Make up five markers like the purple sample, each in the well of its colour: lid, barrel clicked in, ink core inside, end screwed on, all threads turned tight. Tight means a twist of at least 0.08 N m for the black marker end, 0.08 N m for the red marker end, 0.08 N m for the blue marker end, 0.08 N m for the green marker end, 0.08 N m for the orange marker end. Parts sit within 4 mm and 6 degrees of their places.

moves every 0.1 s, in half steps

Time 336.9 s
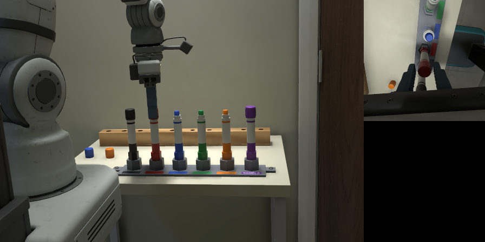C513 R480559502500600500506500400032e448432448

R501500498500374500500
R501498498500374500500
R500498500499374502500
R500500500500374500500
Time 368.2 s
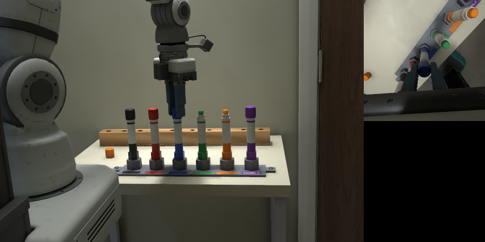C513 R494558500500600500555500417021e454433449

hold
R500500500500506500500
R500504500500528500500
R500510500500556500500
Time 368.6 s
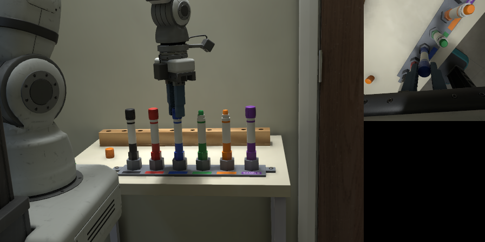C513 R494558500500600500545500411021e454433449

R500514500500588500500
R500518500500612500500
R500520500500624500500
R500518500500628500500
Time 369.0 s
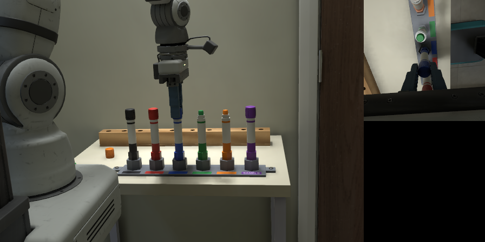C513 R494559500501600501472501404021e454433450

R500518500499628502500
R500516500499628502500
R500516500500628500500
R500516500500628500500
